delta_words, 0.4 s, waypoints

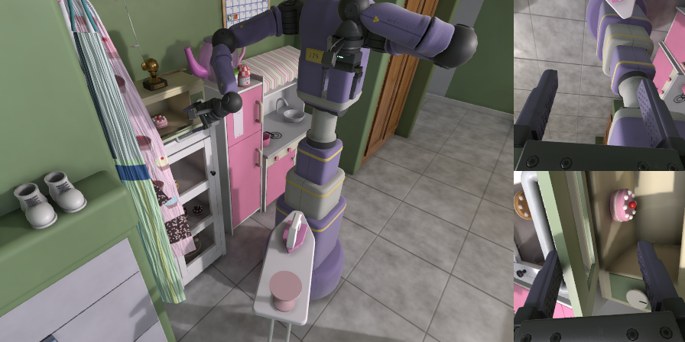R -217 465 897, -81 50 32, -39 -85 35, 62. L 202 278 701, 0 100 1, -75 -1 66, 68. Camera 1445, 0 60 80, 100 -1 0

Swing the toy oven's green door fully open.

R right 16 down 50 near 12 tipaway 2 ccw 2 tipleft 3 L right 44 near 38 tipaway 0
